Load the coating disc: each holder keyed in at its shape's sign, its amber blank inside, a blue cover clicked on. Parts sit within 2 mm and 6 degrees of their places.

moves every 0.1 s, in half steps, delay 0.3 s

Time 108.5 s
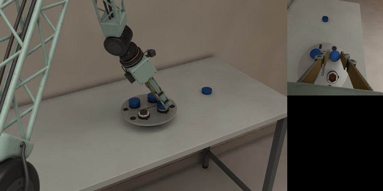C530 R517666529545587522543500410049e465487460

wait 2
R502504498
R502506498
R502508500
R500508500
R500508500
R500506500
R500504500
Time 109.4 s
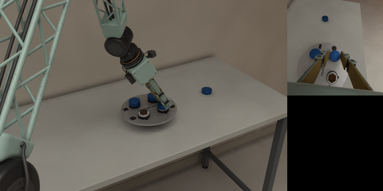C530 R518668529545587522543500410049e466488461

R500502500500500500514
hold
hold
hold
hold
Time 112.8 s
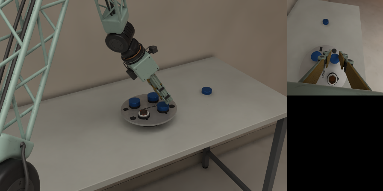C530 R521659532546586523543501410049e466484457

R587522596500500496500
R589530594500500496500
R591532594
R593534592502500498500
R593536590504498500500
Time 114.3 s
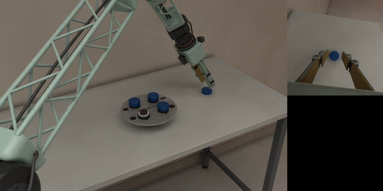C530 R574679587545587520542499409062e496537482

hold
hold
hold
R500504500
R500508500
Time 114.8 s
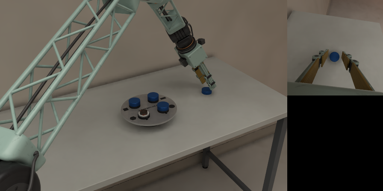C530 R574679587545586522543500410062e496537482

R500512500
R500512500
R500512500
R500512500
R500512500
R500512500
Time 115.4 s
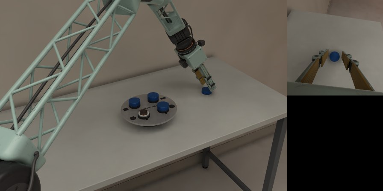C530 R574682587545586522543500410062e496539482

R500514500
R500512500
R500510500
hold
hold
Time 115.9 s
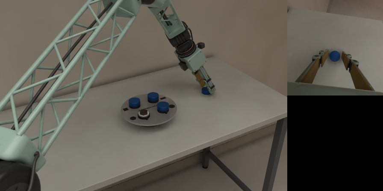C530 R574685587545586521543500410062e497541483

hold
R500500500500500500482
hold
hold
hold
hold
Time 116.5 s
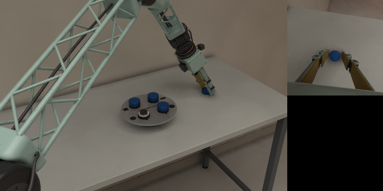C530 R574686587545586522543500410062e497541483

hold
hold
R500500500500500500494
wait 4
R498486498
R492470495
R473452482500498498500
R450444467498498496500
R424442449495498492500
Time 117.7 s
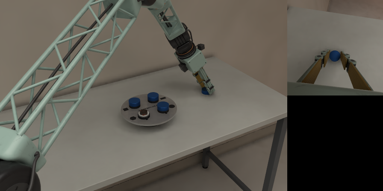C530 R574684587546586522543500410049e496539482

R407448434493498492500
R398460425493498492500
R396468421492496495500
R398474419494496496500
R400476415494494498500
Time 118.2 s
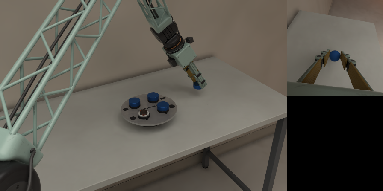C530 R557671575550583524546498411049e483515476

R401476411496494500500
R403476411496494502500
R405478408496494502500
R407478406496492504500
R409480404499492508500
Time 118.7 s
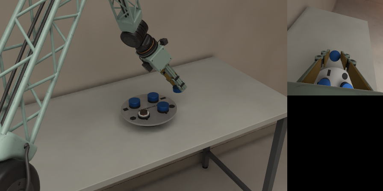C530 R531664554551581527552496415049e468495466

R413484404499492510500
R423496409497494510500
R434510422495496510500
R452528439493498509500
R469536458493498509500
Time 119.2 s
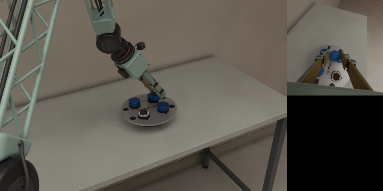C530 R507658531546583533559500419049e457480454

R484538479
R495530492
R500516498
R500506500498500500500
hold
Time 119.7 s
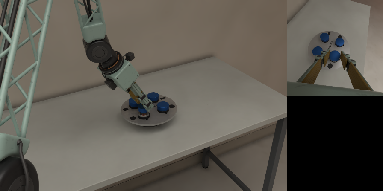C530 R497665519540586531561500421049e456481456

hold
hold
hold
hold
R502502500
